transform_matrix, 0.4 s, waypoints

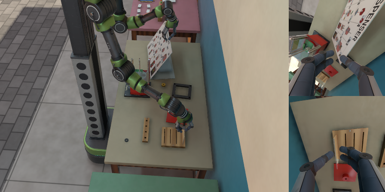R 557 -427 132, 4 0 -100, -100 -2 -4, 14, tips 0 -16 145, 12 15 146, -12 15 146. L 428 213 338, -20 -17 -97, 84 47 -26, 14, tips 0 16 145, 12 -15 146, -12 -15 146. Base. Camera 405 -1455 1538, -6 67 -74, 100 9 0
right matrix: 0.017 -0.999 0.044 0.557 -1.000 -0.017 0.001 -0.427 0.000 -0.044 -0.999 0.132; gripper: 0.014; thumb: 0.000 -0.016 0.145; index: 0.012 0.015 0.146; middle: -0.012 0.015 0.146
left matrix: -0.502 0.842 -0.198 0.428 0.863 0.474 -0.172 0.213 -0.051 -0.257 -0.965 0.338; gripper: 0.014; thumb: 0.000 0.016 0.145; index: 0.012 -0.015 0.146; middle: -0.012 -0.015 0.146
base: 0.000 0.000 0.000

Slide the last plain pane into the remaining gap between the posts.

right matrix: 0.017 -0.999 0.044 0.563 -1.000 -0.017 0.001 -0.429 0.000 -0.044 -0.999 0.114
left thumb: 0.000 0.017 0.145; index: 0.012 -0.016 0.146
